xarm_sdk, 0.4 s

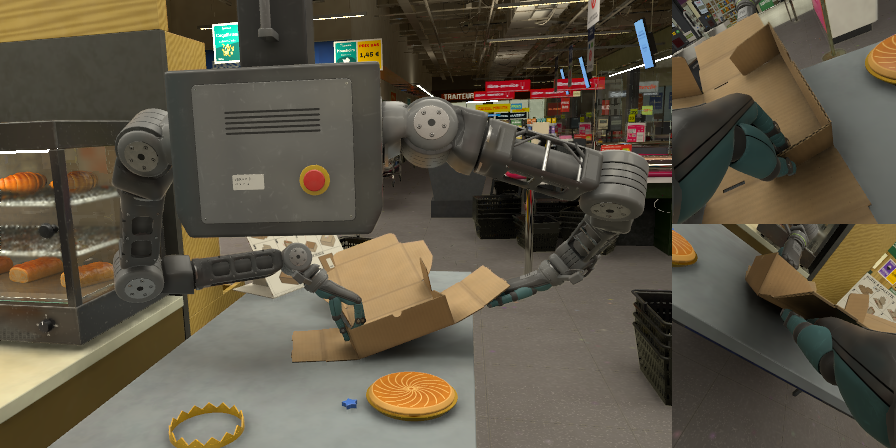R 348 -461 871, 4 20 -98, 22 95 21, 28, tips 55 104 74, 26 141 101, 3 153 102, -17 145 97. L 310 -80 858, -16 -12 -98, -18 98 -9, 0, tips 15 -40 125, 21 -53 125, 4 -53 126, -12 -52 121. Base. Camera -947 -169 1344, 98 9 -17, 8 -100 -4
right.set_servo_cartesian([347.9, -461.3, 870.9, 168.0, -0.2, 167.3])
right.set_gripper_position(246)
right.move_thumb(55.5, 104.0, 74.5)
right.move_index(26.3, 140.6, 100.7)
right.move_middle(3.1, 152.9, 102.0)
right.move_ring(-17.5, 145.0, 97.3)
left.set_servo_cartesian([310.1, -79.6, 858.0, -174.9, -10.0, -170.4])
left.set_gripper_position(0)
left.move_thumb(15.1, -39.7, 125.3)
left.move_index(20.8, -52.9, 125.0)
left.move_middle(3.8, -53.3, 125.8)
left.move_ring(-12.2, -51.7, 120.5)
base.move(0.0, 0.0, 0.0)

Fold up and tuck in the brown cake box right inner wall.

right.set_servo_cartesian([343.1, -402.8, 889.8, 160.7, -0.3, 167.2])
right.set_gripper_position(250)
right.move_thumb(55.6, 103.7, 73.8)
right.move_index(27.1, 143.5, 96.9)
right.move_middle(4.9, 153.5, 101.7)
right.move_ring(-17.5, 144.8, 96.9)
left.set_servo_cartesian([309.1, -79.4, 853.9, -175.1, -9.7, -170.3])
left.move_thumb(14.2, -59.1, 117.2)
left.move_index(20.4, -47.7, 122.6)
left.move_middle(4.6, -47.3, 123.0)
left.move_ring(-12.2, -49.0, 118.8)
base.move(-0.1, 0.0, 0.0)
